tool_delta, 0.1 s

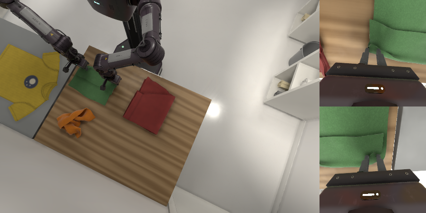R -486 1138 481, 0 100 0, -91 0 42, 22. L -284 1138 381, -1 100 0, -91 -1 42, 22. Base. Camera 2011, 0 98 19, 100 0 0

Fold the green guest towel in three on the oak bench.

R499500501500500500500 L498499503500499500500 B500500500
